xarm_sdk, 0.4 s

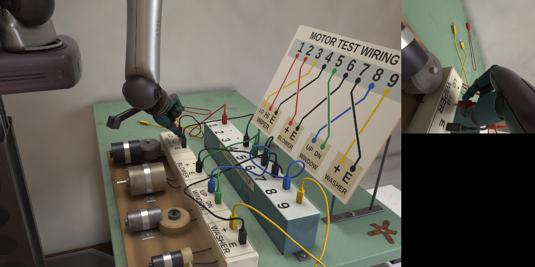R 376 -90 84, 55 7 -83, 7 99 13, 0, tips 12 36 124, 17 58 126, 7 45 64, -10 43 56, -22 41 51. Base. Camera 148 -930 489, 30 85 -43, 94 -33 0
arm.set_servo_cartesian([376.3, -90.1, 84.1, 170.9, 32.3, 171.1])
arm.set_gripper_position(4)
arm.move_thumb(11.8, 36.1, 124.3)
arm.move_index(16.8, 57.8, 126.3)
arm.move_middle(6.9, 45.3, 63.6)
arm.move_ring(-9.9, 43.1, 56.2)
arm.move_little(-22.1, 41.4, 51.1)
base.move(0.0, 0.0, 0.0)

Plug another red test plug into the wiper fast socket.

arm.set_servo_cartesian([375.9, -91.4, 83.9, 170.9, 32.3, 171.0])
arm.move_thumb(13.8, 46.6, 121.3)
arm.move_index(17.8, 46.3, 122.3)
arm.move_middle(6.9, 45.3, 63.7)
arm.move_ring(-10.0, 43.3, 55.9)
arm.move_little(-21.7, 41.4, 51.1)
base.move(0.0, -0.1, 0.0)
